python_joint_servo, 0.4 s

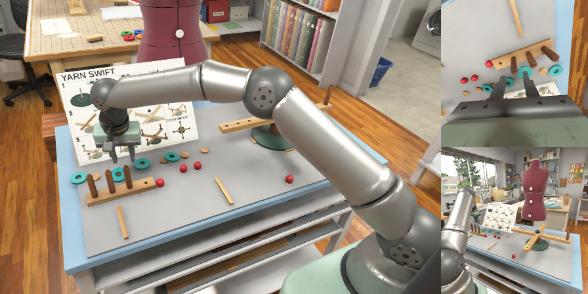R joints -32 53 21 57 -28 68 69, 578 442 142, 17 -4 -98, 26 97 0, 38. Torso joints 507. Base. Camera -119 496 714, 70 -36 -62, -42 -91 5
arm.servo_j([-0.561, 0.928, 0.374, 1.000, -0.486, 1.193, 1.212])
arm.gripper.move(0.038)
torso.move(0.507)
base.move(0.000, 0.000, 0.000)

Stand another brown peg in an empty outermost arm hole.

arm.servo_j([-0.562, 0.953, 0.360, 1.036, -0.492, 1.133, 1.228])
